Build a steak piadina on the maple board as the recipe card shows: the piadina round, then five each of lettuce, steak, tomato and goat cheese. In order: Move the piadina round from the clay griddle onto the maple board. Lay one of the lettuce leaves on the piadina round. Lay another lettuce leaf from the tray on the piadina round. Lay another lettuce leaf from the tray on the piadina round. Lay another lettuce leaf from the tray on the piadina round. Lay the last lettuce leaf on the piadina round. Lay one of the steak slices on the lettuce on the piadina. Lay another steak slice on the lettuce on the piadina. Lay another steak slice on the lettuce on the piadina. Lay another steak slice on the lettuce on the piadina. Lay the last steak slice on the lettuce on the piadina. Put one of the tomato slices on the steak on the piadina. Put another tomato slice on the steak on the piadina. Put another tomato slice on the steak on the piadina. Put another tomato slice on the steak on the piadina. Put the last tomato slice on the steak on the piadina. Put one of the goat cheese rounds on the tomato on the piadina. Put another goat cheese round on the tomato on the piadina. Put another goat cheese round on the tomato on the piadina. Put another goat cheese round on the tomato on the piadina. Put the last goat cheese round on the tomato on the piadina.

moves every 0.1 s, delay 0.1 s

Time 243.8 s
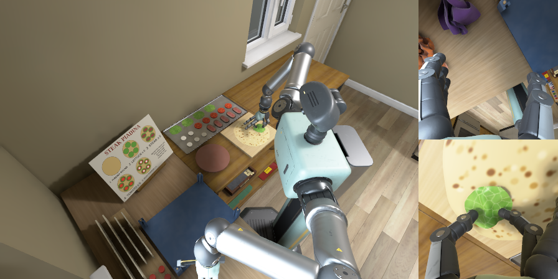C550 R591793526501600500400501495032t500474645i523601631m500524646r477601631e623653522 L499730294499600500498500600126t500576645i523426647m500426647r477426647e564634264

R489481507501498500500t500501500i500501499m500499500
R476483515502496501500i500501500r500501499
R465489522502494501500i500501499m500498500r500501499
R459495526502493501500i500499501r500499501
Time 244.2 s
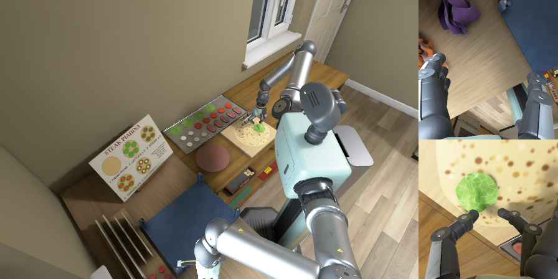C550 R584786530500600502400500491030t500475645i523602630m500523646r477602630e623650520 L499731294499600500498500600126t500576645i523426647m500426647r477426647e564634264

R456498529502492501500m500499500
R456499529502492501500i500503497m500501500r500501499
R456499528502492502500m500501500e480521513
R456499527503492502500
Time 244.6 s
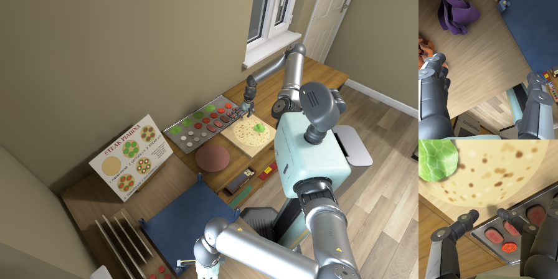C550 R564786543498600504402499479029t500475645i523600632m500522646r477602630e614655525 L499730294499600500498500600126t500576645i523426647m500426647r477426647e564634264

R456499527503492501500i500504496
R456499528503492501500
R456499528503493501500
R456499528504493501500
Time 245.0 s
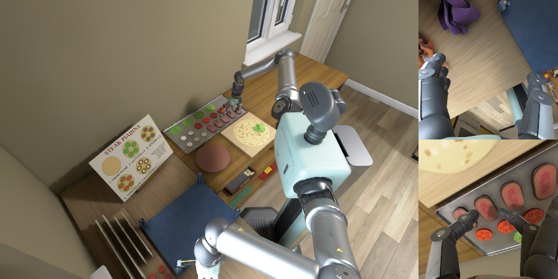C550 R544786556496600508406498467030t500475645i523600632m500523646r477603629e604665531 L499730294499600500498500600126t500576645i523426647m500426647r477426647e565634264

R456499528504492501500
R456498528503492501500
R456498527503492501500
R456499527504493501500
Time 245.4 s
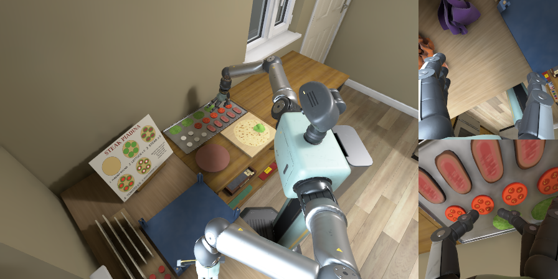C550 R524786569493599511410499456030t500475645i523600632m500523646r477603629e591678533 L499730294499600500498500600126t500576645i523426647m500426647r477426647e565634264

R458503526504493501500
R463510523503493500500
R473515516503495500500
R486518507
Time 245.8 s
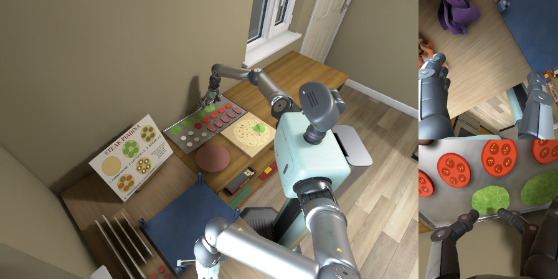C550 R506789580491599514415500447030t500475645i523600632m500523646r477603629e573697531 L499730294499600500498500600126t500576645i523426647m500426647r477426647e565634264

R496514503
R501505501
R502500500
hold
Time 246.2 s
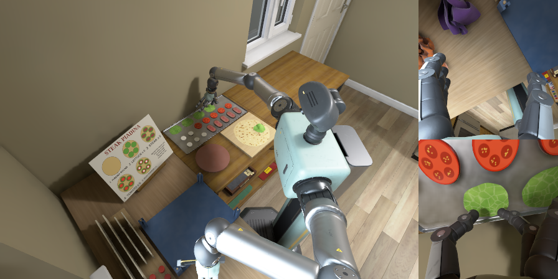C550 R504794582491598515416501446030t500475645i523600632m500523646r477603629e566702528 L499730294499600500498500600126t500576645i523426647m500426647r477426647e565634264

hold
hold
R501498499
R501497498
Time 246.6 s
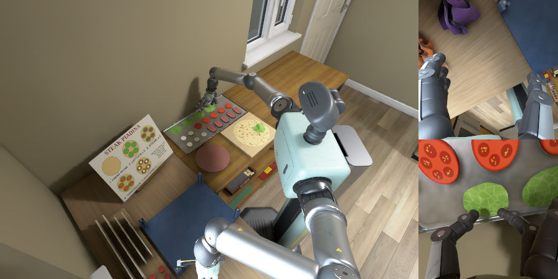C550 R504795582491598515416501446030t500475645i523600632m500523646r477603629e566702528 L499730294499600500498500600126t500576645i523426647m500426647r477426647e565634264

hold
hold
hold
R503506500500499500500
R504513501499499500500
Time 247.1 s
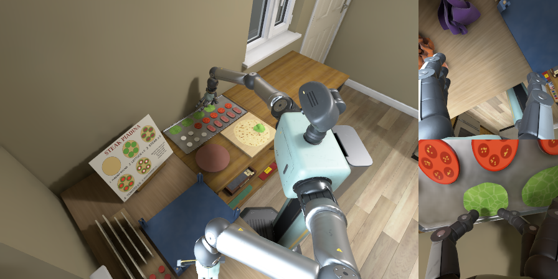C550 R504794582491598516416501446030t500475645i523600632m500523646r477603629e566702528 L499730294499600500498500600126t500576645i523426647m500426647r477426647e565634264

R503514501
R502511499
R502505499
hold
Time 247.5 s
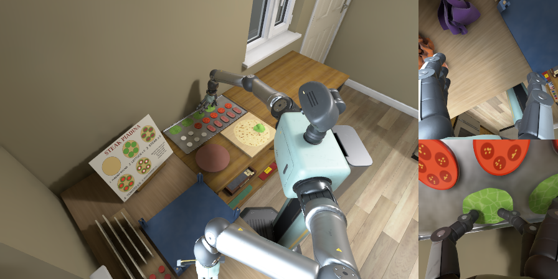C550 R504800582491599514416500445029t500476645i523600632m500523646r477603629e564704527 L499730294499600500498500600126t500576645i523426647m500426647r477426647e565634264

Rt500502500i500503498m500497500r500499501
Rt500505499i500501499m500492498r500496504
Rt500508498i500496503m500487497r500494505
Rt500508498i500494505m500489497r500494505
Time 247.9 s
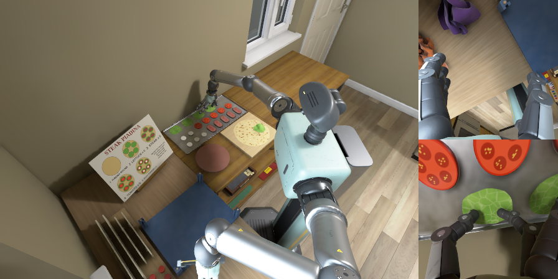C550 R505800582491598515416500445026t500476645i523601631m500521646r477602630e564704527 L499731294499600500498500600126t500576645i523426647m500426647r477426647e565634264

Rt500508498i500494505m500492497r500494505
Rt500507499i500494505m500494499r500494505
R500499498i500493505m500496499r500493505
R500499498t500504500m500497500
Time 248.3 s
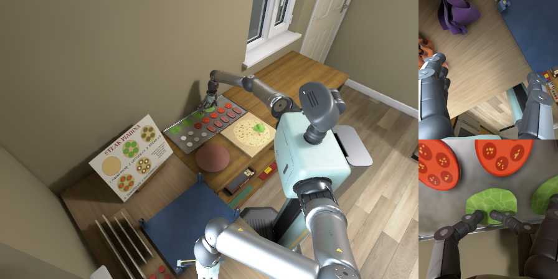C550 R505800582491599515416501445007t500484642i523594636m500509642r477595636e564705527 L499730294499600500498500600126t500576645i523426647m500426647r477426647e565634264

Rt500504500m500497500
R501498499t500504500i500497502m500497500r500496502
Rt500504499i500497502m500497499r500496502
R501495499t500501500i500499500m500499500r500499501
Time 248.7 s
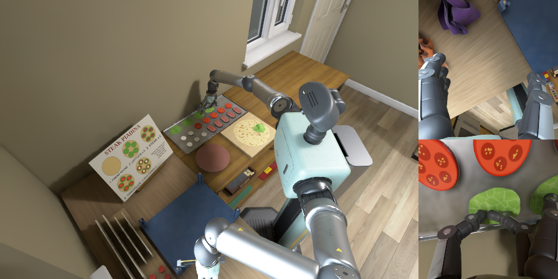C550 R505800582491599515416501445000t500489642i523589640m500505643r477588640e564705527 L499730294499600500498500600126t500576645i523426647m500426647r477426647e565634264

R502490499t500494501i500507495m500507502r500508495
R502486499t500488503i500510493m500515504r500512492
R502485499t500487502i500511492m500516503
R501489498i500509493r500507494
